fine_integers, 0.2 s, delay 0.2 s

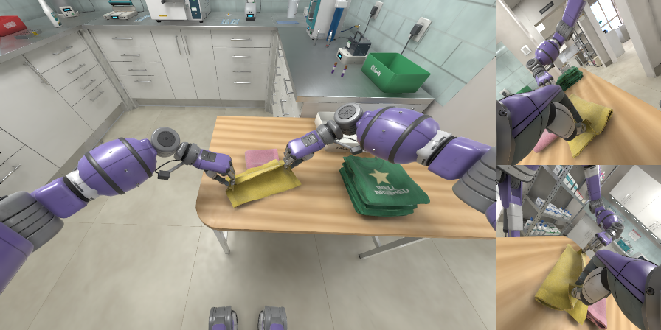R 511 -145 858, 6 24 -97, -30 93 21, 0, tips 16 42 123, 16 56 125, 7 45 63, -10 43 56. L 454 62 848, -2 -31 -95, 7 95 -31, 0, tips 17 -41 123, 16 -57 125, 6 -45 63, -11 -43 56. Base. Head 0 52. Camera 161 0 1309, 62 0 -78, 0 -100 0
51072,-14528,85821,-4475,29938,3447,0,1589,4167,12318,1613,5619,12467,667,4501,6256,-986,4298,5584,45367,6174,84770,-1064,-30908,4855,0,1749,-4050,12340,1605,-5691,12488,643,-4529,6261,-1073,-4285,5555,0,0,0,-16,9020

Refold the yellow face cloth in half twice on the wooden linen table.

52907,-14314,85393,-4322,30714,3329,0,1682,5748,11645,1919,3909,11753,662,4509,6256,-984,4250,5594,46462,5950,83986,-291,-31040,4527,0,1731,-5572,11725,1880,-3898,11761,639,-4455,6274,-1076,-4288,5547,-1,-6,-1,-13,9017
